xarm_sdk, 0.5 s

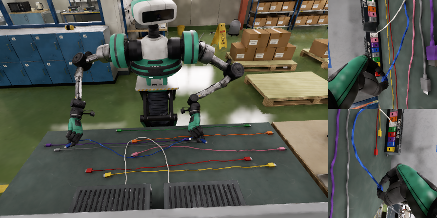R 391 -476 88, 46 -54 -71, 76 65 0, 3, tips 13 35 123, 17 60 125, 6 45 63, -10 43 56, -22 42 51. L 398 234 88, 46 55 -70, -77 64 0, 4, tips 15 -35 124, 16 -61 125, 7 -45 62, -10 -43 56, -22 -42 51. Base. Camera 1079 38 795, -81 0 -59, 2 100 -3
right.set_servo_cartesian([390.7, -476.2, 87.9, -179.7, 45.0, 131.0])
right.set_gripper_position(23)
right.move_thumb(13.5, 34.8, 123.1)
right.move_index(17.0, 60.1, 124.8)
right.move_middle(6.2, 44.7, 62.7)
right.move_ring(-9.7, 42.9, 55.8)
right.move_little(-21.9, 41.7, 50.6)
left.set_servo_cartesian([397.9, 234.4, 87.9, 179.8, 45.3, -130.2])
left.set_gripper_position(33)
left.move_thumb(15.2, -34.7, 123.7)
left.move_index(15.8, -61.5, 124.9)
left.move_middle(6.8, -45.4, 62.4)
left.move_ring(-10.1, -42.9, 55.7)
left.move_little(-21.9, -41.7, 50.8)
base.move(0.0, 0.0, 0.0)

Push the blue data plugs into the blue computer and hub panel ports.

right.set_servo_cartesian([454.3, -409.2, 85.0, -179.9, 44.8, 148.0])
right.set_gripper_position(0)
right.move_thumb(20.0, 61.8, 111.2)
right.move_index(20.5, 33.2, 112.0)
right.move_middle(6.1, 44.6, 63.0)
right.move_ring(-10.2, 42.5, 55.9)
right.move_little(-21.4, 41.4, 50.8)
left.set_servo_cartesian([455.9, 239.0, 85.6, 180.2, 45.2, -146.7])
left.set_gripper_position(0)
left.move_thumb(18.2, -61.3, 112.0)
left.move_index(20.5, -34.5, 112.4)
left.move_middle(6.8, -45.5, 62.4)
left.move_ring(-10.4, -42.4, 55.9)
left.move_little(-21.4, -41.3, 51.5)
